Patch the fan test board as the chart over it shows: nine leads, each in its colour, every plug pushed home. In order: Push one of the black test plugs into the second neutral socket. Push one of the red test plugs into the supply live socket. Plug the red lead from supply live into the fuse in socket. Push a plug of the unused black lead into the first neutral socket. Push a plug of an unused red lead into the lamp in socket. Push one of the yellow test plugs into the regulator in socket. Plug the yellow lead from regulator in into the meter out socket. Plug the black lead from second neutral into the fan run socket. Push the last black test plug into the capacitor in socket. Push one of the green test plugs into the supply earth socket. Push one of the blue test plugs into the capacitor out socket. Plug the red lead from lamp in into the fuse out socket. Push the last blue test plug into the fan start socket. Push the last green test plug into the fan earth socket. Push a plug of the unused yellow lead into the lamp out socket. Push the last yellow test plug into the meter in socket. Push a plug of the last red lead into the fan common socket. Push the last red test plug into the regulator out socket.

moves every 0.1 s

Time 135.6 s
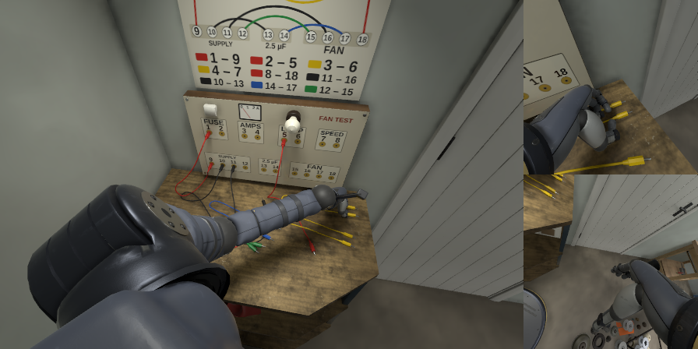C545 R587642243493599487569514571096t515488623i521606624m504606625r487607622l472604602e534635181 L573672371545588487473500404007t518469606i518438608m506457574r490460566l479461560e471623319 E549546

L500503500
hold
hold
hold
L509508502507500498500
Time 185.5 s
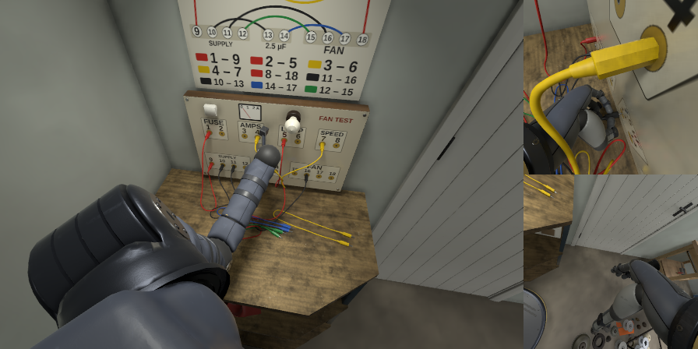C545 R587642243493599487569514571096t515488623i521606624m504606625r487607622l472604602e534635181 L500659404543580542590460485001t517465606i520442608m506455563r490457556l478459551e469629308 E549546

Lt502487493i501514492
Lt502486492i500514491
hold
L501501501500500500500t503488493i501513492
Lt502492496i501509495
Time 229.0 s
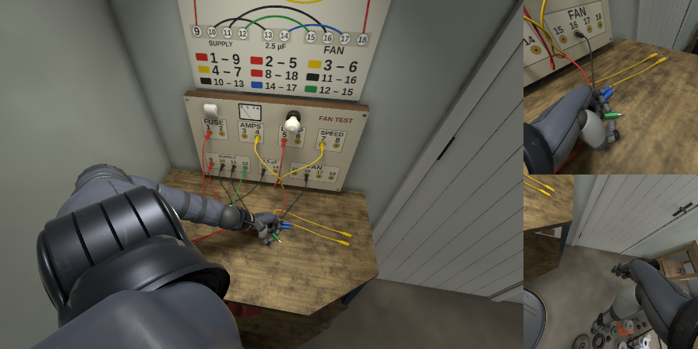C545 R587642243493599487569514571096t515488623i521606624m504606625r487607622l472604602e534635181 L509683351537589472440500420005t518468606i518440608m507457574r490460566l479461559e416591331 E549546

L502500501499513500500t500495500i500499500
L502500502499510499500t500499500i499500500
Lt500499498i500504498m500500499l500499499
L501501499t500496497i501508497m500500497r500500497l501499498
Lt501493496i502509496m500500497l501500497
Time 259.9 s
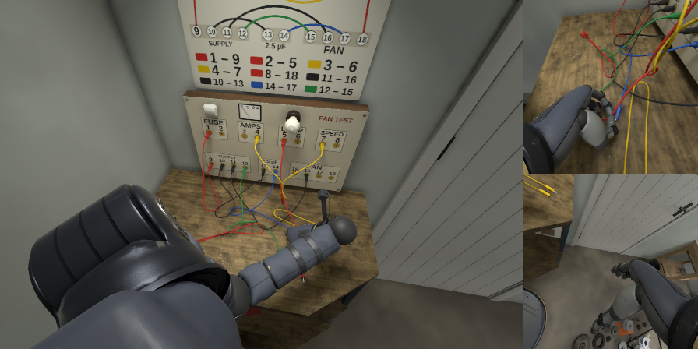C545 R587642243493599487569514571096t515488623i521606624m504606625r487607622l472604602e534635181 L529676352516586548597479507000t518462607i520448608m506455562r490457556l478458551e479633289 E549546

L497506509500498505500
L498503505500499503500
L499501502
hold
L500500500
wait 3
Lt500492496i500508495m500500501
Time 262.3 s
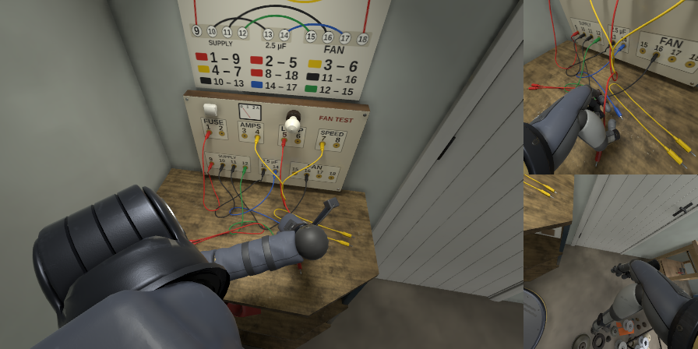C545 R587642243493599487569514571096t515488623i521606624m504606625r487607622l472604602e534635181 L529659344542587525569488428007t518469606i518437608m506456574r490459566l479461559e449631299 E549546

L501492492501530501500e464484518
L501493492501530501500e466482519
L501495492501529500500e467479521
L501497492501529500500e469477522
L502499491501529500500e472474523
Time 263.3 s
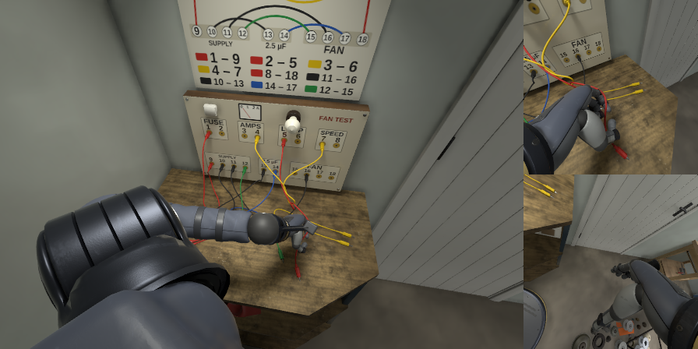C545 R587642243493599487569514571096t515488623i521606624m504606625r487607622l472604602e534635181 L530659333541588477463494407007t518468606i518437608m506456574r490459566l479461559e421606322 E549546

L499508494501530499500
L498509495501530499500
L497509496501529499500
L497509496501529498500i500501500
L497509497500526498500
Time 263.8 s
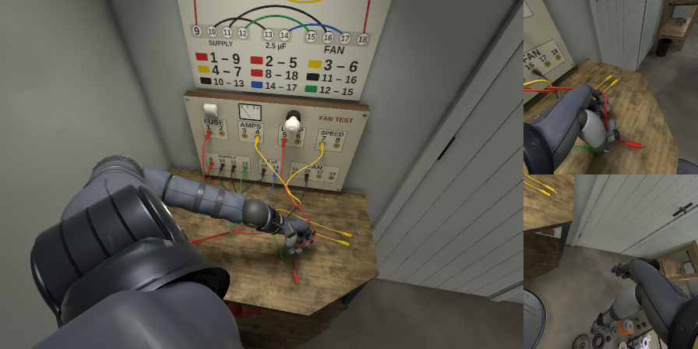C545 R587642243493599487569514571096t515488623i521606624m504606625r487607622l472604602e534635181 L528663330526588461421497439007t518468606i518437608m506456574r490459566l479461559e421590336 E549546

L497508498500523499500
L497507497500521499500
L497507497501519499500
L497508497501517500500
L497509496500517500500
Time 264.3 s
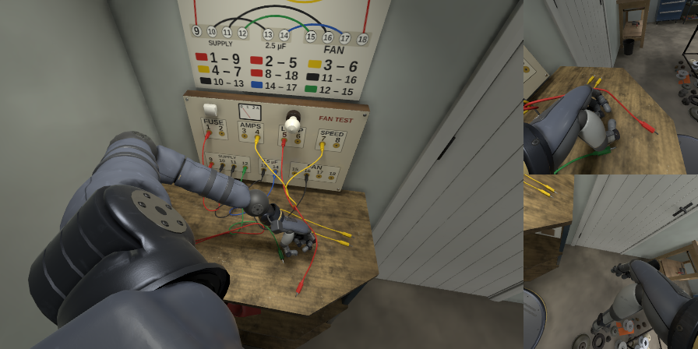C545 R587642243493599487569514571096t515488623i521606624m504606625r487607622l472604602e534635181 L526668329513588455405499470007t518468606i518438608m506456574r490459566l479461559e429582345 E549546

L498512496500517499500
L498515496500517499500
L498512497500513499500
L499506498500507499500
L500502499
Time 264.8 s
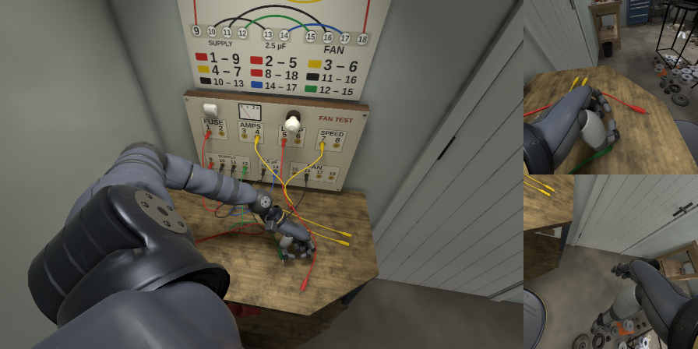C545 R587642243493599487569514571096t515488623i521606624m504606625r487607622l472604602e534635181 L525673328504588453400500491006t518468606i518438608m506456574r490459566l479461559e433588344 E549546

hold
hold
hold
hold
hold
hold
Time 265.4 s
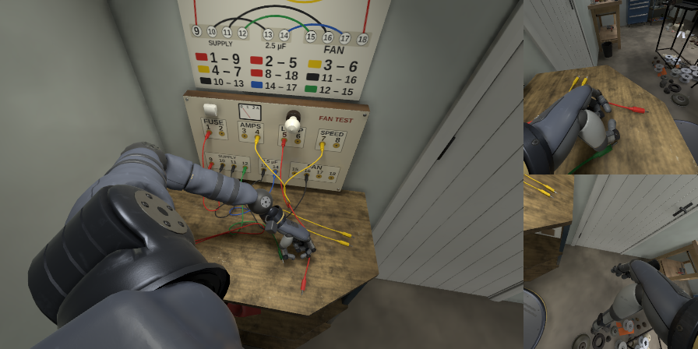C545 R587642243493599487569514571096t515488623i521606624m504606625r487607622l472604602e534635181 L525673328504588453400500491006t518468606i518438608m506456574r490459566l479461559e433588344 E549546

L502493495502508500500
L505488490503517500500
L508491487504521500500
L508498487503521500500
L505501491502515500500
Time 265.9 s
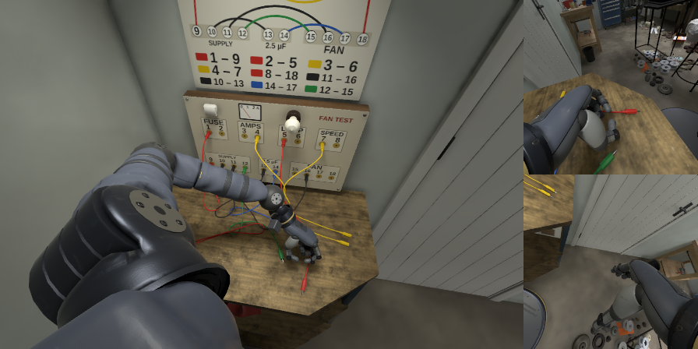C545 R587642243493599487569514571096t515488623i521606624m504606625r487607622l472604602e534635181 L527670323492590458402500518006t518468606i518438608m506456574r490459566l479461559e438589345 E549546

L502500496501507500500
hold
hold
L500500500500500500500
hold
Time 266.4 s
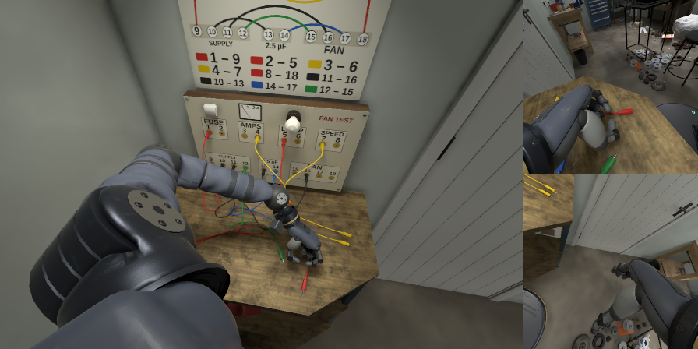C545 R587642243493599487569514571096t515488623i521606624m504606625r487607622l472604602e534635181 L527670322490591459403500524006t518468606i518438608m506456574r490459566l479461559e440590345 E549546

hold
hold
hold
hold
hold
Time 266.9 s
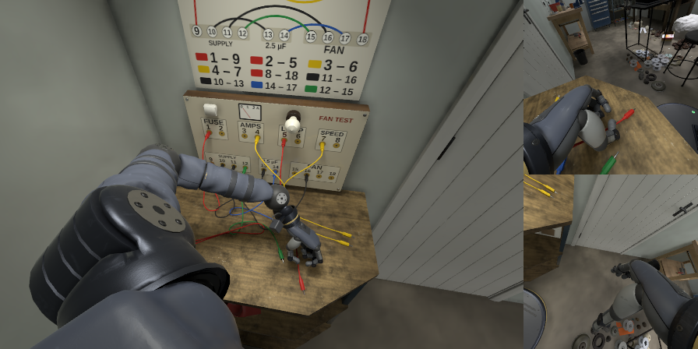C545 R587642243493599487569514571096t515488623i521606624m504606625r487607622l472604602e534635181 L527670322490591459403500524006t518468606i518438608m506456574r490459566l479461559e440590345 E549546

L500501499500499500500
L499505494499493500500
L498510488498486500500
L498512486498482500500
L498512486498482500500
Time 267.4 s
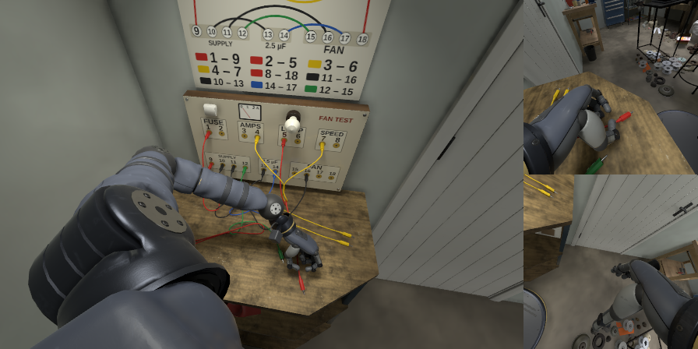C545 R587642243493599487569514571096t515488623i521606624m504606625r487607622l472604602e534635181 L527674318497590456400500507006t518468606i518438608m506456574r490459566l479461559e437591344 E549546

L498512487498482500500
L499513487498483500500e497500499
L500513490498488499500
L500513493499492499500
L499513497
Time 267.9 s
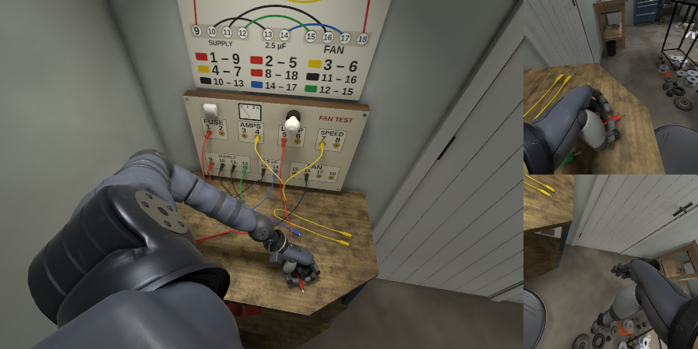C545 R587642243493599487569514571096t515488623i521606624m504606625r487607622l472604602e534635181 L527680312509588454402500482006t518468606i518438608m506456574r490459566l479461559e435592342 E549546

L499511499
L500507501
hold
Li500499500
hold
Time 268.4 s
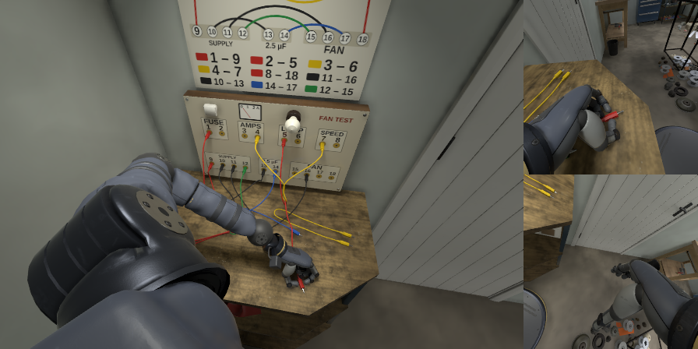C545 R587642243493599487569514571096t515488623i521606624m504606625r487607622l472604602e534635181 L527683312509588454402501481007t518469606i518438608m506456574r490459566l479461559e436594342 E549546

L500502500500499501500t499496500i500504500
L500501501500498500500t499495500
L499500501500497500500
L499501501t500502500i500500501
Lt500499498i501503498r500500499
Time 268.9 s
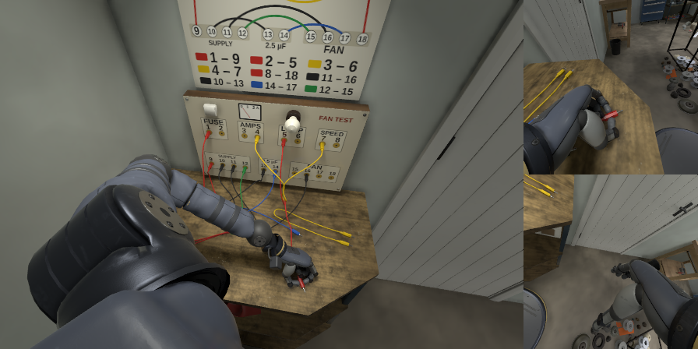C545 R587642243493599487569514571096t515488623i521606624m504606625r487607622l472604602e534635181 L527683312511588454402500478002t518466606i518441608m506456574r490459566l479461559e435594341 E549546

Lt500495497i501506497m500500497r500500497l500500497
Lt501492496i502508495
Lt500493497i501506497m500500497r500500497l501500497
L499498500500499500500t501495498i501505498m500500497r500500497l501499498
L496487503500496499500t500498500i500503500m500500497l501499498
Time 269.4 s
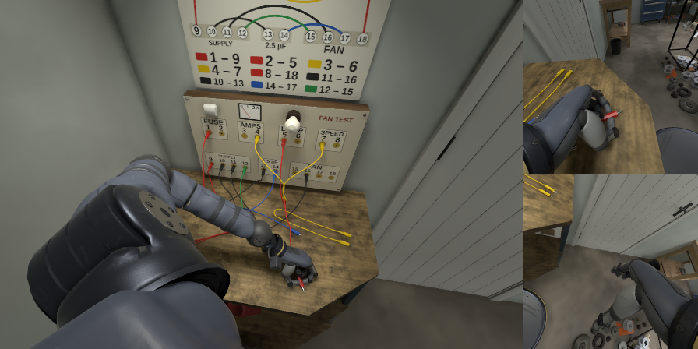C545 R587642243493599487569514571096t515488623i521606624m504606625r487607622l472604602e534635181 L527683313511588455403500477001t518465605i519442607m507456570r490459562l479460556e434594341 E549546

L493475508500492499500t500497499i500503499m500500497r500500497l500500498
L488473513501487498500t500497499i500504499m500500497l500500498
L485476516502483497500t500496499m500500497r500499497l500500498
L483479518502481496500t500495499i501505498m500500497l500499498
L484481519502481496500t500494498i501506497r500499498
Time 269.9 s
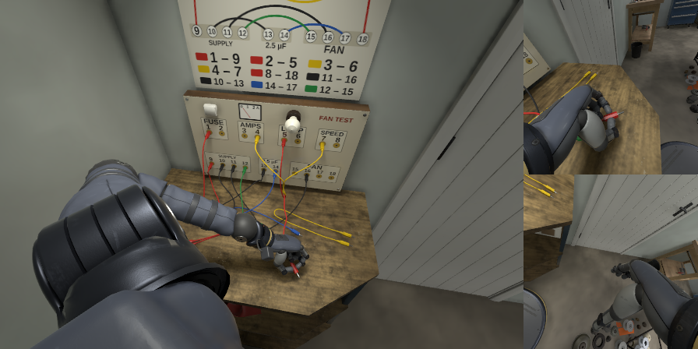C545 R587642243493599487569514571096t515488623i521606624m504606625r487607622l472604602e534635181 L521670320525588461411505454001t517465606i518443608m507456565r490459558l479460553e417591332 E549546

L484482519503481497500t501493497i501507497m500499498r500499498l500499499
L482481520503479497500t501492496i501507496l500499499
L478479524503475496500i502508496l500499499
L475477527504472496500t501491496i502509495r500499499
L474475528506471496500m500500499
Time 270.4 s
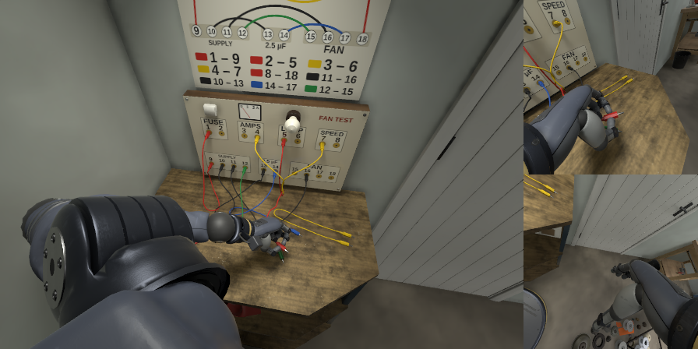C545 R587642243493599487569514571096t515488623i521606624m504606625r487607622l472604602e534635181 L511659332544588480438514423001t517465606i519443608m507455563r490458557l478458551e400595307 E549546

L474474528506470497500
L474475527506470498500e504525432
L474474527506470498500e514527438
L475474526506470498500e523530445
L475474525506470499500e532532454
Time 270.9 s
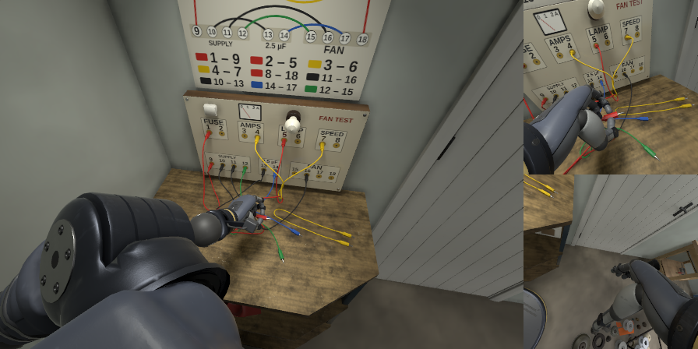C545 R587642243493599487569514571096t515488623i521606624m504606625r487607622l472604602e534635181 L497645349549586516487525404001t517465606i519443608m507455563r490457556l478458551e402608273 E549546

L476473525507470500500e539533464
L477472525507470501500e543533477
L477473524506470502500e540530495
L478473525505470502500e532525515
L478473526505470502500e534524526
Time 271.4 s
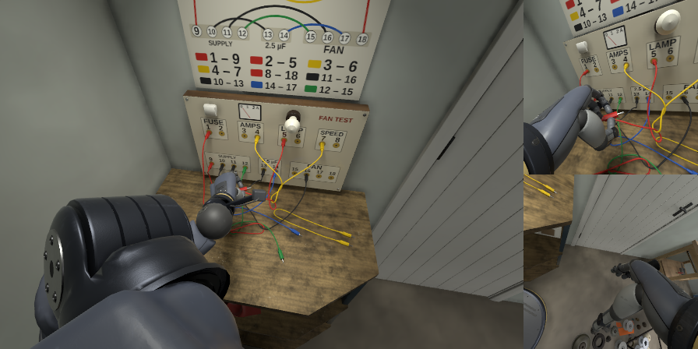C545 R587642243493599487569514571096t515488623i521606624m504606625r487607622l472604602e534635181 L482630363529583548538536415001t517465606i519443608m507455563r490457556l478458551e420623266 E549546

L478473527506471503500e543525529
L478476527505471504500e549524532
L480480528504470505500e549519539
L480483531503470505500
L481487533503472505500
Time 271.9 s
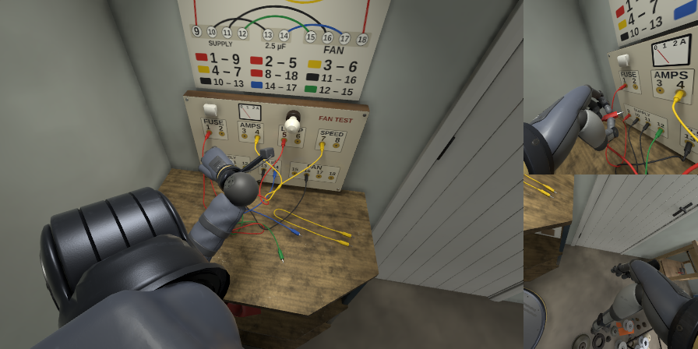C545 R587642243493599487569514571096t515488623i521606624m504606625r487607622l472604602e534635181 L468618379492578562573547450001t517465606i519443608m507455563r490457556l478458551e443633284 E549546

L483493534503475505500e543503538
L487498533502479504500t501492496i501508496e535499535
L490503531501483503500t501493497i501507496e525495533
L492507529501486503500t501494497i501506497
L496510527501490502500t500496498i500504497
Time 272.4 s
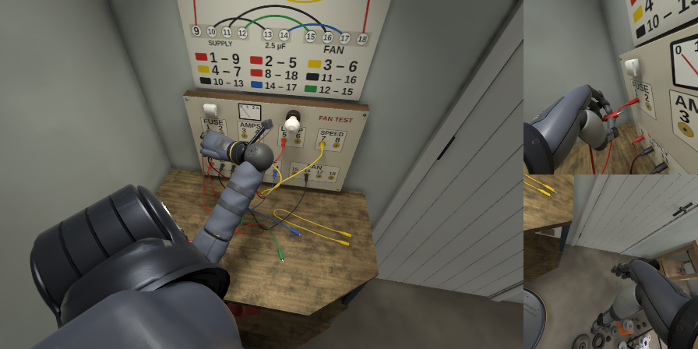C545 R587642243493599487569514571096t515488623i521606624m504606625r487607622l472604602e534635181 L459618395464575556582553481001t518465606i519443608m507455563r490457556l478458551e459632302 E549546

L499511525501494501500m500500501
L502510523
L503508518
L502504510i501505498r500500501
L501502503
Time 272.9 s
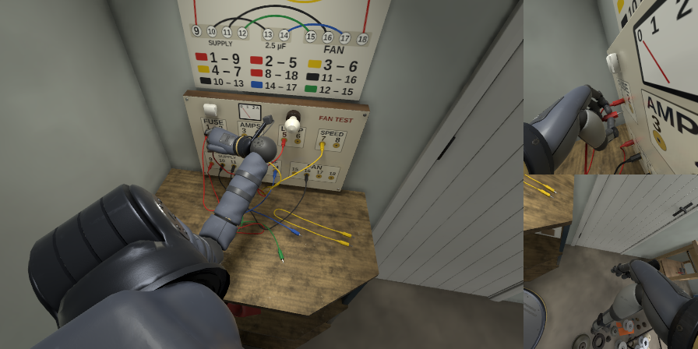C545 R587642243493599487569514571096t515488623i521606624m504606625r487607622l472604602e534635181 L460622406461574555583554486001t518465606i518442608m507455563r490457556l478458551e463629309 E549546

Lm500500501l501501501
L500500500
hold
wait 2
L500499500
L501498504t500494497i501506496
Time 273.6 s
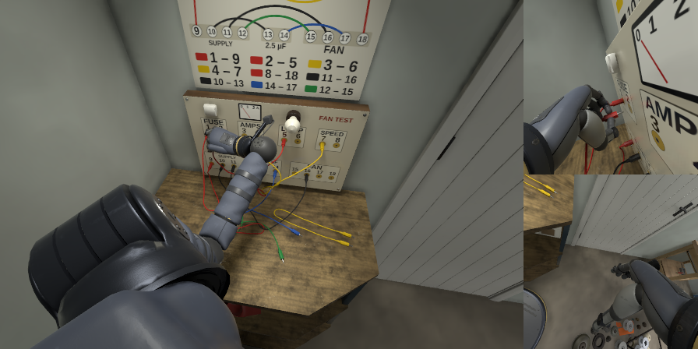C545 R587642243493599487569514571096t515488623i521606624m504606625r487607622l472604602e534635181 L460622406461574555583554486001t518465606i518443608m507455564r490457557l479459552e464629309 E549546

L502497508i501507496m500500499r499500499l500499499
L502498507
L501499505
L501500503
L501499503r500499499
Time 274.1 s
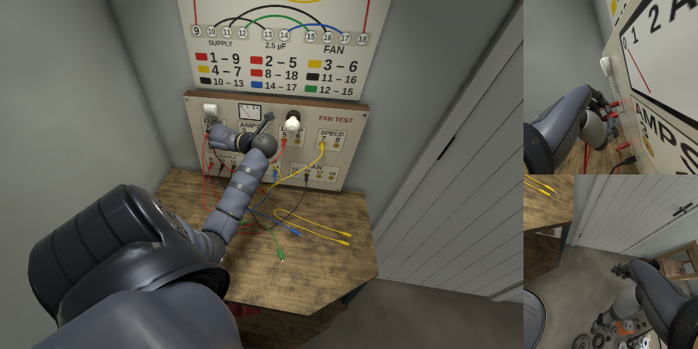C545 R587642243493599487569514571096t515488623i521606624m504606625r487607622l472604602e534635181 L461622409461574555583554486001t517465606i518443608m507455563r489457557l478458551e465628311 E549546

L501499502
L501499502
L501499502
L501498503500501500500
L501499503501501500500
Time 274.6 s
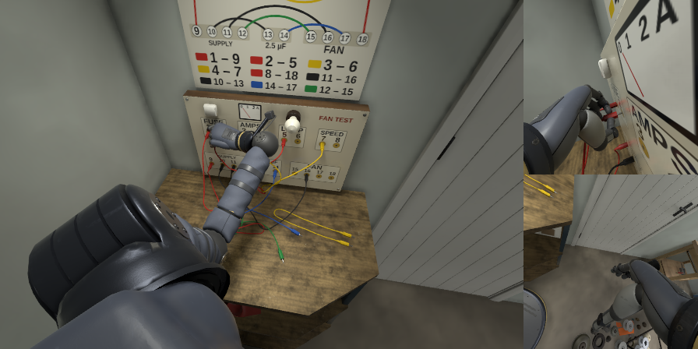C545 R587642243493599487569514571096t515488623i521606624m504606625r487607622l472604602e534635181 L461621410461574555583554485001t517465606i518443608m507455563r490457556l478458551e465627312 E549546

L501500504502501500500t501492496i502508495m500500499
L500501504502501500500t502491496i502510495
L500500504t502489495i502511494
Lt502488494i502512493
Lt503487493i503513491
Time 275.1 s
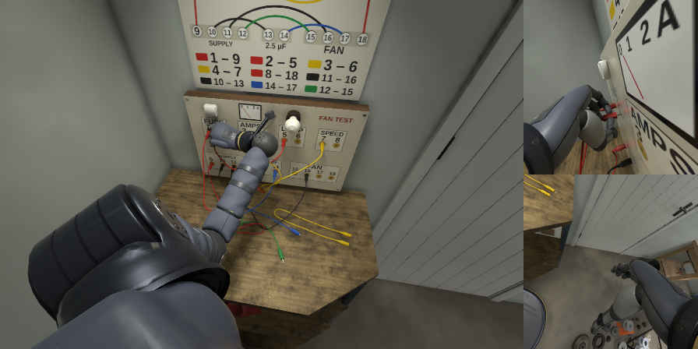C545 R587642243493599487569514571096t515488623i521606624m504606625r487607622l472604602e534635181 L462621411462573557582555486001t516465606i518443608m507455562r490457556l478458551e465627313 E549546

Lt503486493i503514491
hold
hold
hold
L501501504501501499500t503483491i503516489
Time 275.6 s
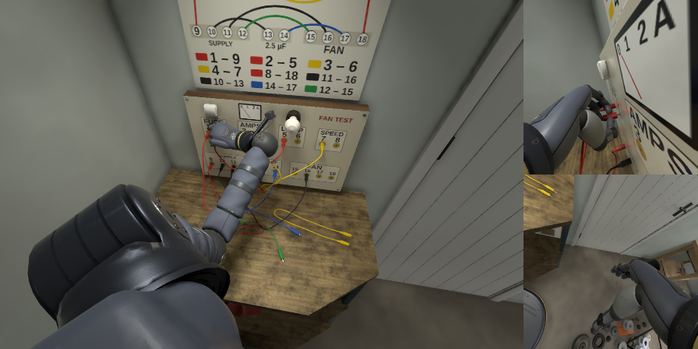C545 R587642243493599487569514571096t515488623i521606624m504606625r487607622l472604602e534635181 L462621412462573557583555486001t516465606i519443608m507455562r490457556l478458551e465627313 E549546

L501501507503502499500t504477486i504521484
L502500509504503500500t505477485i505522483
L502500511504503500500
L502500513503503499500
L502500514503503499500
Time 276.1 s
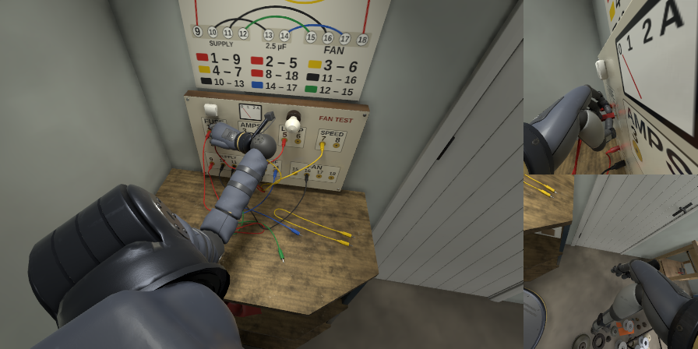C545 R587642243493599487569514571096t515488623i521606624m504606625r487607622l472604602e534635182 L462621415465570563583554485000t513464605i518443608m507455562r490457556l478458551e464628313 E549546

L502499512
L502499511
hold
hold
L500499504i505522484
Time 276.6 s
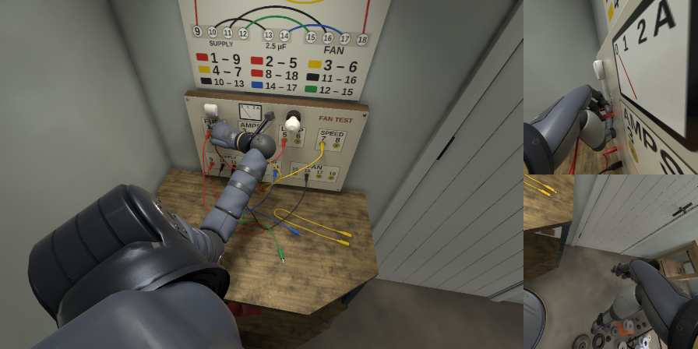C545 R587642243493599487569514571096t515488623i521606624m504606625r487607622l472604602e534635182 L462621416466569564583554485000t514464605i518443608m507455562r490457556l478458551e464627313 E549546

L500500500t506483490i504516489m500500503r500501502l500501501
L499500495t504495497i501505496m500501506r500501503l501501503
L498500489500500500500t503504500i499496499m500499508r500502508l501503506
L497501482t502505501i499495499m500501505r500502507l501502507e491505488
L496502479t501505501i499494500m500502505
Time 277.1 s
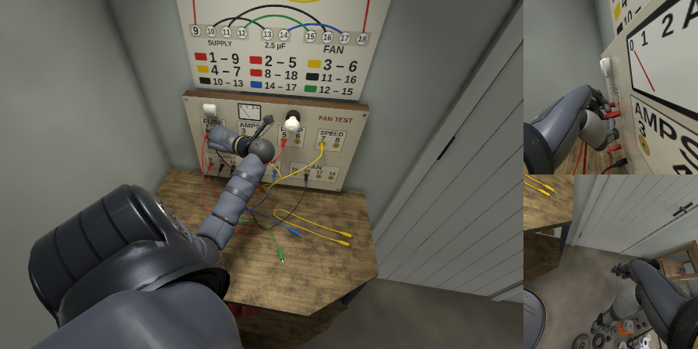C545 R587642243493599487569514571096t515488623i521606624m504606625r487607622l472604602e534635180 L461622411466569564583554485004t517467606i518440607m507456570r490459563l479461557e461629308 E549546

L497502485t501503501i500497500m500501504r500501503
L498501494t500501500i500499500m500500502l500500501
L500501499t500499500i500501500m500499502l500500501
Lr500500501
hold
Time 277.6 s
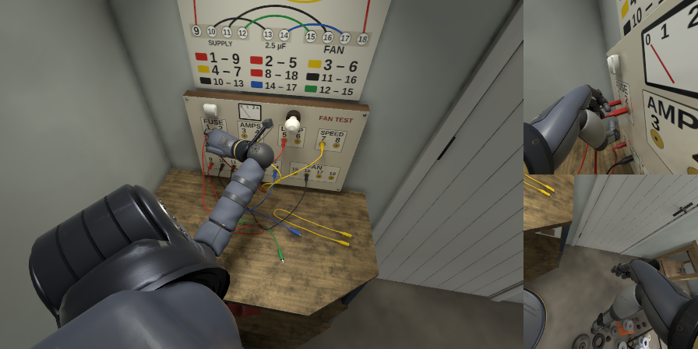C545 R587642243493599487569514571096t515488623i521606624m504606625r487607622l472604602e534635180 L461622407466569564583554485007t518469606i518437608m507457574r490460566l478461560e460630305 E549546

Lm499500501
Lt500497500i501504500
L500500501t500496500i501505500
hold
L500500501t499497500i500505500
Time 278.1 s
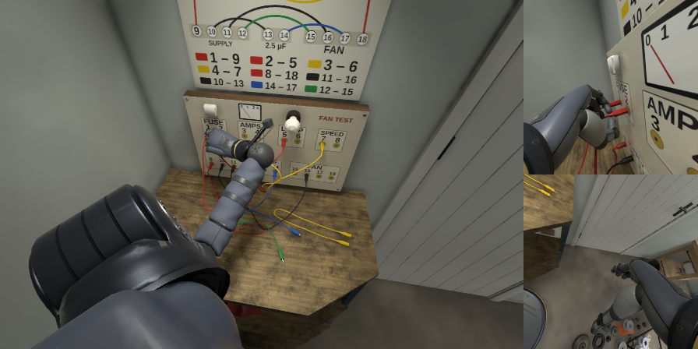C545 R587642243493599487569514571096t515488623i521606624m504606625r487607622l472604602e534635181 L461622407466569564583554485000t518465607i519442608m506457574r490460566l478461560e460630306 E549546

Li500505500
Lt500498500i500505500
Lt500498500i500499500
L500499502t500501499i500501499
L501499503t501494496i502508495m500500498r500500498l500500499
L502499505t502487492i503516491m500500497r500500497l501500497
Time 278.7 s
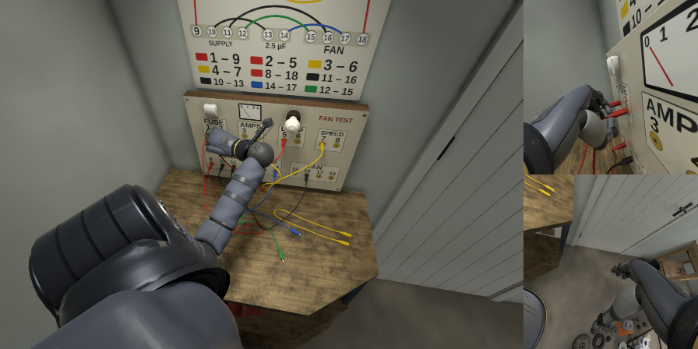C545 R587642243493599487569514571096t515488623i521606624m504606625r487607622l472604602e534635181 L461622408466569564583554485000t517464606i519444608m506457574r490460566l478461560e460630307 E549546

L503499507t503482488i504519487
L503499509t504483490m500500497r500500497l501499497
L504499511i504518487m500500497r500500497l501499497
L506499513m500500497
L507499515m500500497r500500497l500500498
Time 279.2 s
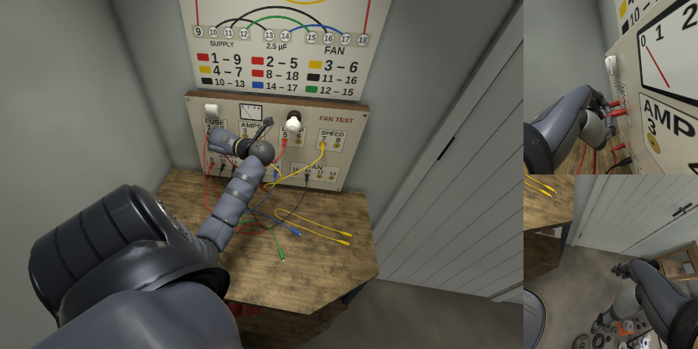C545 R587642244494599487569514571096t515488623i521606624m504606625r487607622l472604602e534635182 L461622410465569563583554486000t515461603i519446608m506456569r490460561l479460555e462629310 E549546

L507499516
R502501504 L507499517t505485493m500500497r500499497l500500498
hold
Lm500500497r500499498l500499498
hold
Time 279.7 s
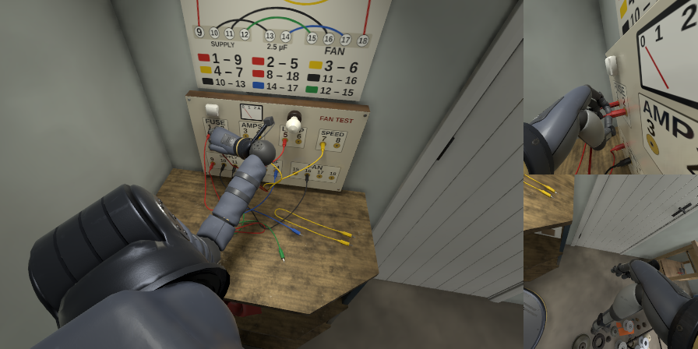C545 R587642244494599487569514571096t515488623i521606624m504606625r487607622l472604602e535636183 L462622411465569564583554487000t514460603i519446608m506456565r490459558l479460552e463629311 E549546

Lm500499498r500499499
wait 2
L508499517m500500499r499499499l500499499
L507499517
L508499518
hold
L508499518
R502502506
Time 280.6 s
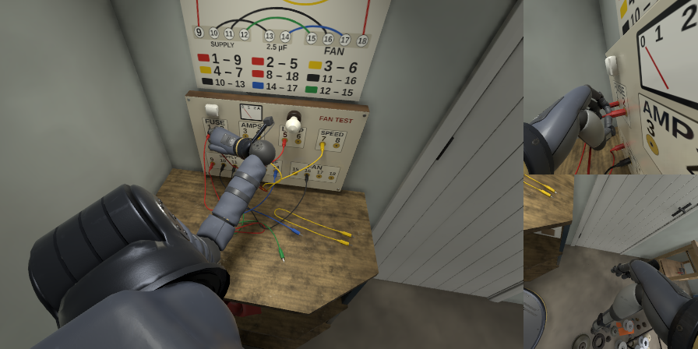C545 R587642244494599487569513572096t515488623i521606624m504606625r487607622l472604602e535636183 L462622411465569564583554487000t514460603i519446608m506455563r490458556l478458551e463629311 E549546

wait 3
L508499519
hold
L508499520
hold
hold
L504499510t505487494i503516489m500500501l500500501
L501500503t505495499i502507495m500501505r500501504
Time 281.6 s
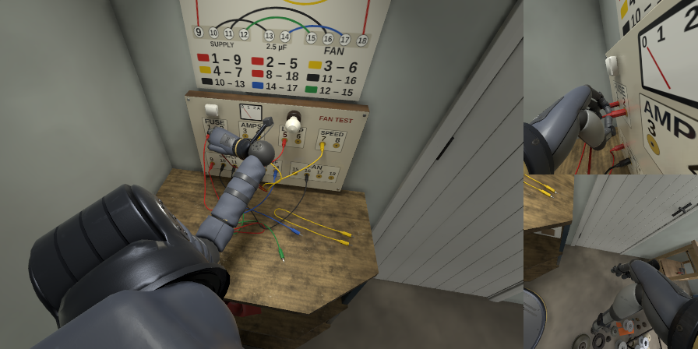C545 R587642244494599487569514571096t515488623i521606624m504606625r487607622l472604602e534635182 L461622410466568565583554486000t515461603i519446608m506455563r490458556l478458551e462629309 E549546

L500500500t503504503i499496499m500502508r501502508l501501504
L502499500t502508503i498492500m500500507l501502505
R500500500 L501499499t502509503i498492500m500500507r500501505
L500500497i499493500m500500504
L499500496t501502500i500498500m500500503r500500502l500500502
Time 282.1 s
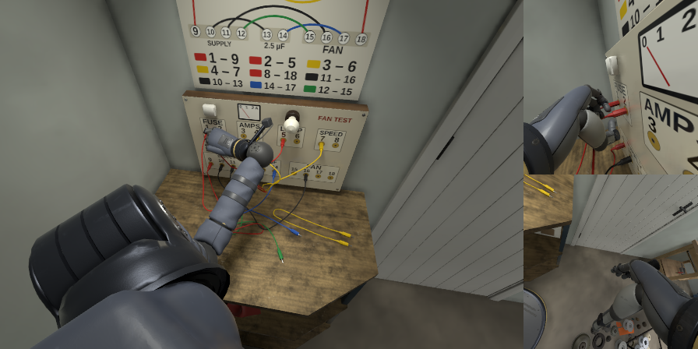C545 R587642243493599487569514571096t515488623i521606624m504606625r487607622l472604602e534635181 L460622408466569564583554485008t518469606i518436608m506457573r490460564l478460556e460630306 E549546

L499500498i500501500m500500502
Lt500499500l500500502
hold
L501500500
L502500500m500499500
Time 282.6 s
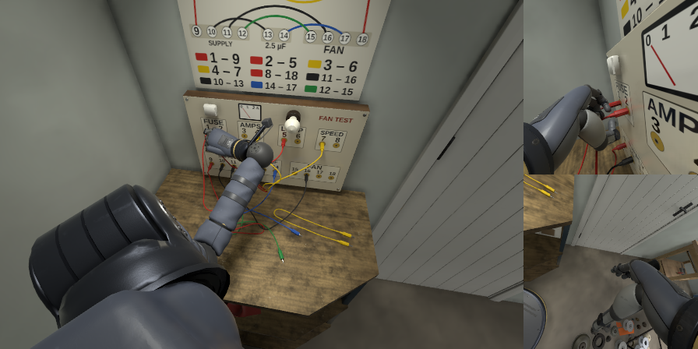C545 R587642243493599487569514571096t515488623i521606624m504606625r487607622l472604602e534635181 L460622407466569564583554485007t518469606i518437608m506457574r490460566l478460559e460630306 E549546

Lt500497500i501504500l501501501
L501499500t500496500i501505500
L501499501
L501499501t499497500i500505500
Li500505500
